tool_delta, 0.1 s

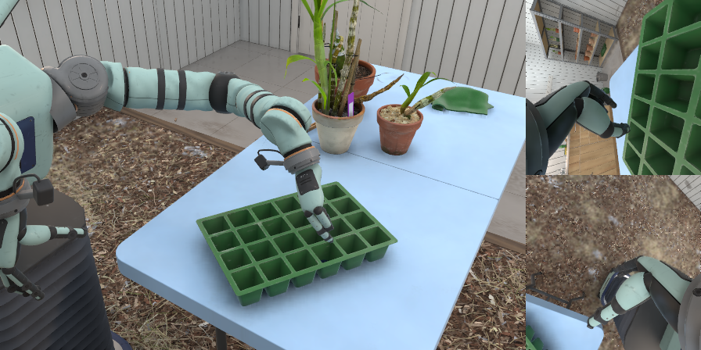R -278 483 498, 48 77 42, -58 64 -51, 81, tips 13 -11 103, 18 89 104, 3 89 105. L 116 579 687, 47 88 1, -2 0 100, 23, tips 13 -15 105, 13 -64 106, 5 -37 62. Camera 683, 0 56 83, 100 0 0

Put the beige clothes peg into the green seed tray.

R500500500t500500500i500499500m500500500 L500509498502500499497t500496500i500504500m500500499
